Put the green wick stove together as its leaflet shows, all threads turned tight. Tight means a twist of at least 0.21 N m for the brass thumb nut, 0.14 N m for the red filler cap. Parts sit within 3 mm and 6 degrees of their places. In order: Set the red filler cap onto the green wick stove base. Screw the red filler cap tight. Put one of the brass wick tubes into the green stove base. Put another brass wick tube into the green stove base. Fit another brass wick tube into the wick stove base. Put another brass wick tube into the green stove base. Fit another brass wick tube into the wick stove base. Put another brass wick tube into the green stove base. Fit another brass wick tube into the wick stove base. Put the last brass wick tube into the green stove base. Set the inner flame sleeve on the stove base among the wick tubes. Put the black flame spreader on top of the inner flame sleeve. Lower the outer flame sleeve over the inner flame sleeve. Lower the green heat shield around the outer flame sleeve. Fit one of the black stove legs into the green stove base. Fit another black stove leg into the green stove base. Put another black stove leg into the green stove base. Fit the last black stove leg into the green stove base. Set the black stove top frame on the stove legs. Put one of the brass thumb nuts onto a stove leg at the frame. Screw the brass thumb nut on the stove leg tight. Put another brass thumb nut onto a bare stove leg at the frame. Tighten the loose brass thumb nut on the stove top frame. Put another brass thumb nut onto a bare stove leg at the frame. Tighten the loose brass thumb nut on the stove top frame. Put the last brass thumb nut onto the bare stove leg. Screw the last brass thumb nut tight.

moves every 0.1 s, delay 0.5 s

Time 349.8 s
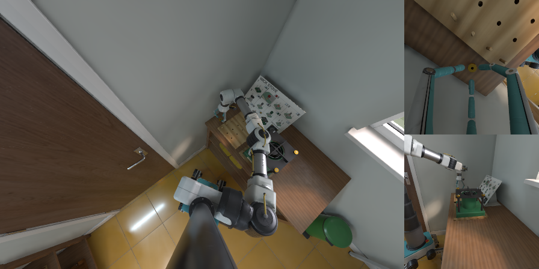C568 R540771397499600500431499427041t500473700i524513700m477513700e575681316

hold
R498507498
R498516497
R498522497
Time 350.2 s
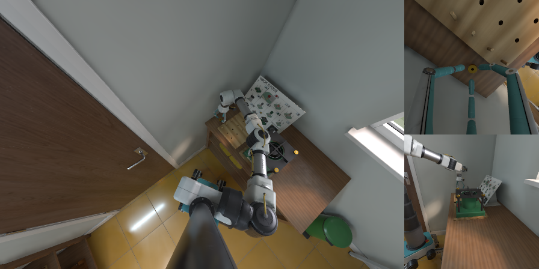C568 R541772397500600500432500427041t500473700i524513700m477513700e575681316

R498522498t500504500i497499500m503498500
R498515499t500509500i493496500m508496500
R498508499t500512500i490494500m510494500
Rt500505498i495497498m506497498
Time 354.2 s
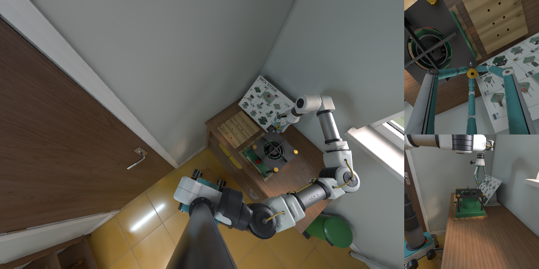C568 R629722353500600500534500594021t500484698i516509699m486509699e641655265

R491509498
R490516498
R492518498
R495517498
R497514498
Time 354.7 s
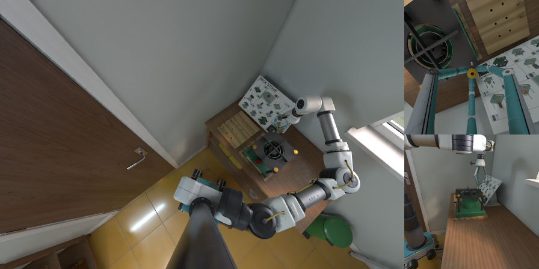C568 R629723352500600500532500595021t500484698i516509699m486509699e641656264

R498513499
R498513499
R498510499
hold
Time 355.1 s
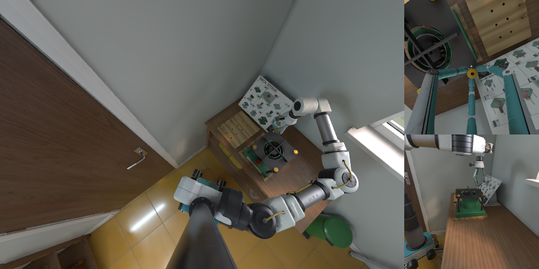C568 R627728352500600500532500595021t500484698i516509699m486509699e641658264

hold
Rt501509497i484491494m513493495
hold
hold
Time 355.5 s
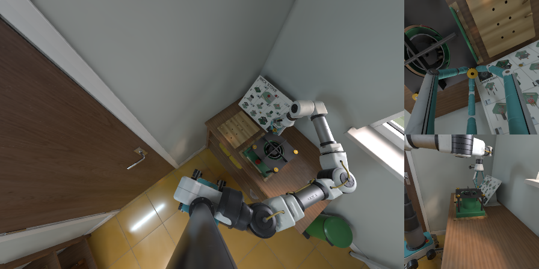C568 R627732352500600500532500595021t500484698i516509699m486509699e641659264

R498499499500524500500t501515496i477488491m520489493
R498499499500548500500t501516495i476487490m521488492
R498499500500567500500i476486490m522488491
R497499500500574500500
R497499500500577500500
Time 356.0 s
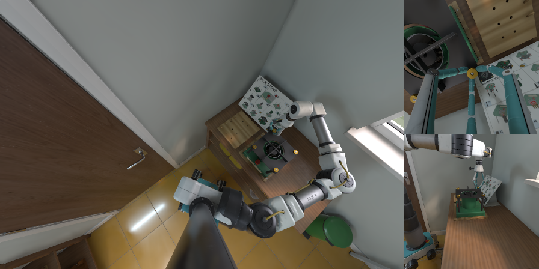C568 R627734352500600500532500595021t500484698i516509699m486508699e641660264

R497499500500578500500
R498499500500578500500
R498499501500578500500
R498499501500578500500
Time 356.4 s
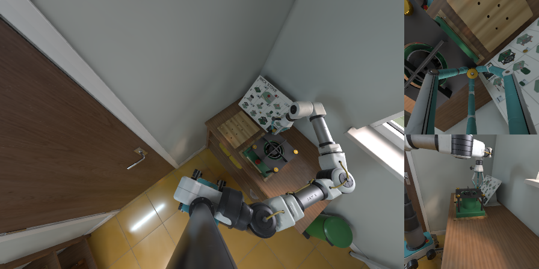C568 R626734352500600500566500575020t500484698i516509699m486508699e641661264

R498499501500578500500e500500500
R499499501500578500500
R499499501500578500500
R499499501500578500500
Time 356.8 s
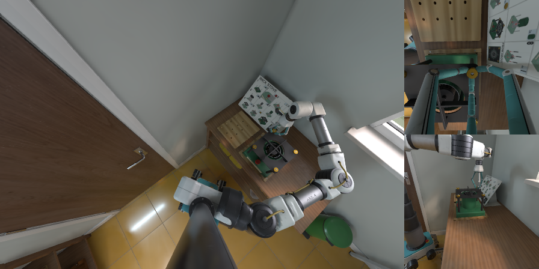C568 R626734352500600500600500501020t500484698i516509699m486508699e641662264

R499499500500578500500
R500499500500579500500
R500500500500579500500
R500500500500578500500
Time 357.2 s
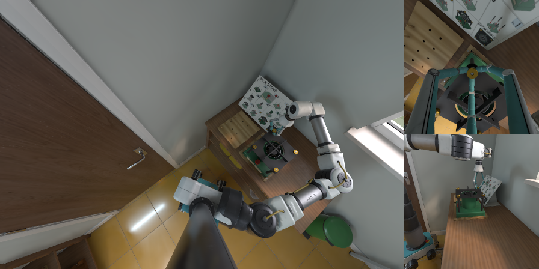C568 R626734352500600500566500425020t500484698i516509699m486508699e640662264

R500499500500578500500
R500499499500578500500t501515495m522489491
R500499499500578500500
R500499499500578500500e500501500
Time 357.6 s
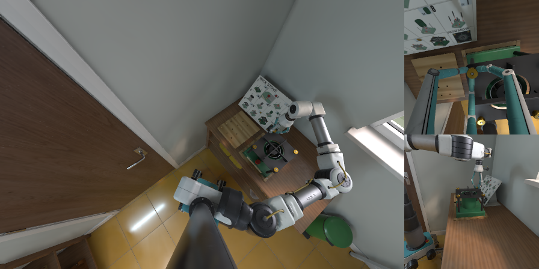C568 R626734353500600500476500403020t500484698i516509699m486508699e640663264

R499499499500578500500
R499499498500578500500
R499499498500578500500
R499499498500578500500
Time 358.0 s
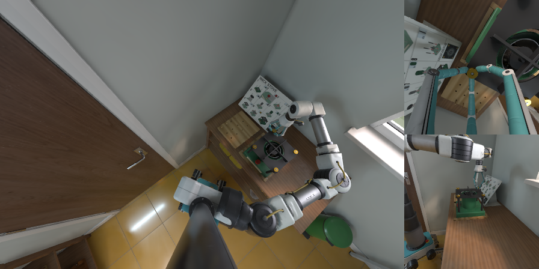C568 R627734353500600500416500446020t500484698i516509699m486508699e640664264

R499500498500575500500t501512497i481489493m516492494
R498499499500555500500t500504499i493496498m506497498
Rt500499500i501500500m499500500
R498499499500513500500t500499500i501501500m499500500
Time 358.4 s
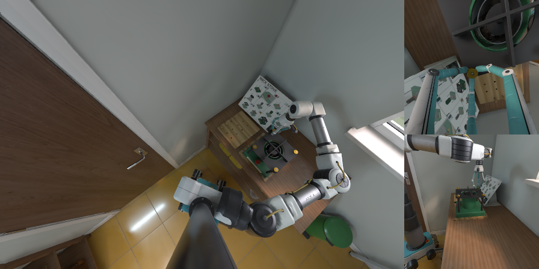C568 R627734352500600500404500528020t500484698i516509699m487508699e640664264

Rt500499500i501501500m499501500
Rt500498500i501501500m498501500
Rt500495500i504503500m494503500
Rt500494500
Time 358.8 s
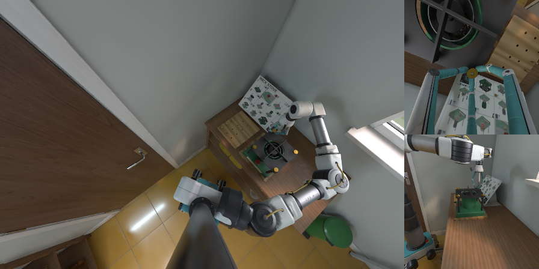C568 R627734352500600500453500588021t500484699i517509699m486508699e640666264

Ri502502500
hold
R499499500500496500500m499500500
R499498500500476500500
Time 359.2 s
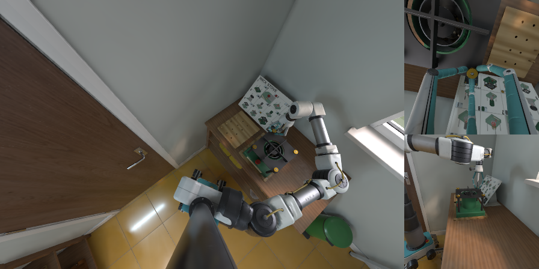C568 R627734352500600500463500593026t500481699i519510699m484510699e640666264

R498498500500454500500
R498497500500436500500
R497497499500428500500
R498496499500425500500
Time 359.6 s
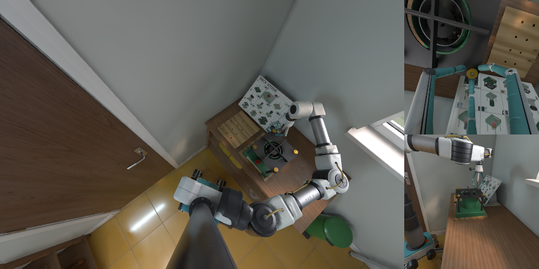C568 R627734352500600500463500593037t500475699i522513699m479512699e640666264

R498496500500423500500
R498496500500423500500
R498498500500423500500e501494499
R498499499500423500500
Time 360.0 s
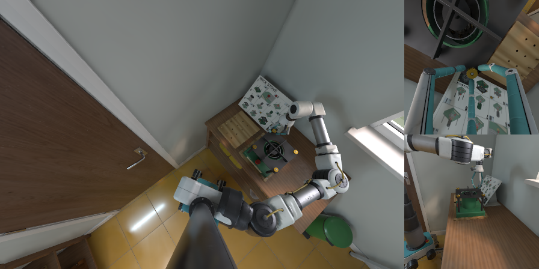C568 R627734352500600500424500565037t500475699i522513699m478512699e640665264

R498499499500423500500
R498498499501423500500
R499498499501423500500
R499498499500423500500
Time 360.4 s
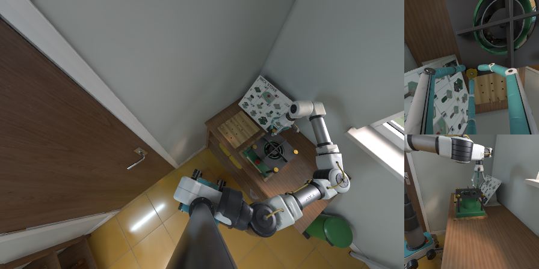C568 R626733352500600500401500487037t500475699i522513699m478512699e640664264

R499499500500423500500
R498499500500423500500
R498499500500423500500
R498498499501423500500
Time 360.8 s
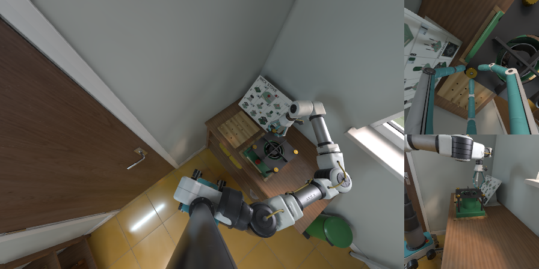C568 R626733352500600500436500424037t500475699i522513699m478512699e640663264

R498498499501423500500
R499498499500423500500
R499499500500423500500
R499499500500424500500
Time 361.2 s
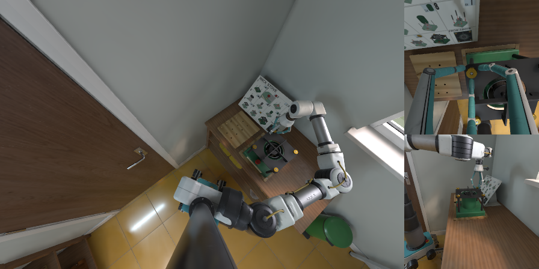C568 R626733352500600500515500401037t500475699i522513699m478512699e640662264

R498499500500424500500e501494498
R498498499500423500500
R498498499500427500500t500501500i499499500m502499500
R499499499500446500500t500507500i494496500m506497500
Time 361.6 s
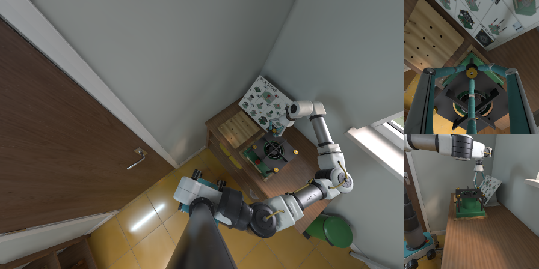C568 R626733352500600500589500455037t500475699i522513699m478512699e640662264

Rt500502500i499499500m501500500
Rt500505499i493496498m507496498
Rt500501500i499500500m501499500
Rt500503501i497499501m502498501
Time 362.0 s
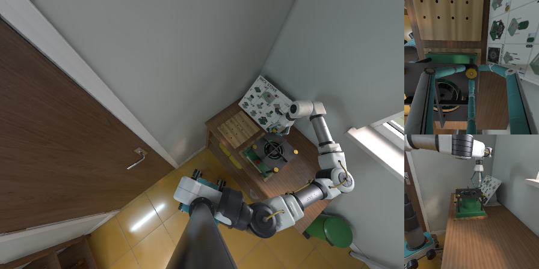C568 R626733352500600500597500526037t500475699i522513699m478512699e640660264

Rt500499500i500500501m500500501
Rt500507498i490494497m510494497
Rt500514494i482489492m519489492
Rt500517494i478487490m522487490
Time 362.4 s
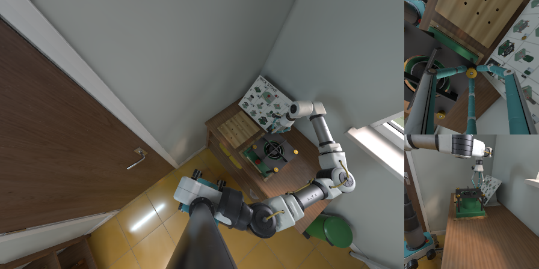C568 R626733352500600500575500567028t500480699i518510699m483510699e641660264

hold
Ri480488492
R498497499
Rm520487492
hold
